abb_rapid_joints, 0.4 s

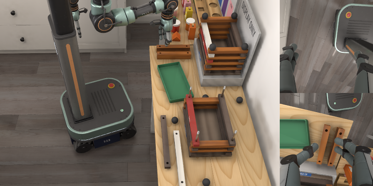R joints -10 3 108 3 -98 -85, 357 -252 921, -1 0 -100, 7 100 0, 36, tips 0 -27 145, 12 26 147, -12 26 147. L joints -41 8 68 13 -27 84, 0 300 677, 0 0 -100, 0 -100 0, 126, tips 0 75 145, 12 -74 147, -12 -74 147. Torso joints 916. Base. Camera -223 -1403 2044, 23 60 -77, 94 -35 1
T_ROB_R: MoveAbsJ [-10.4,3.3,107.7,3.4,-97.7,-84.7], vmax, fine, tool0;
T_ROB_R: g_MoveTo 36.4;
T_ROB_R: Set_thumb [0.0,-27.2,144.9];
T_ROB_R: Set_index [11.5,26.3,146.8];
T_ROB_R: Set_middle [-11.5,26.3,146.6];
T_ROB_L: MoveAbsJ [-41.0,7.7,67.7,12.7,-27.1,83.7], vmax, fine, tool0;
T_ROB_L: g_MoveTo 126.1;
T_ROB_L: Set_thumb [0.0,75.1,145.4];
T_ROB_L: Set_index [11.5,-74.1,146.5];
T_ROB_L: Set_middle [-11.5,-74.1,146.5];
Set_torso [915.8];
Set_base [0.0,0.0,0.0];

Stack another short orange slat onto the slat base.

T_ROB_R: MoveAbsJ [-5.5,5.6,96.9,5.9,-91.5,-70.0], vmax, fine, tool0;
T_ROB_R: g_MoveTo 36.6;
T_ROB_R: Set_thumb [0.0,-27.3,144.9];
T_ROB_R: Set_index [11.5,27.2,146.8];
T_ROB_R: Set_middle [-11.5,26.4,146.5];
Set_base [-0.1,-0.2,0.0];
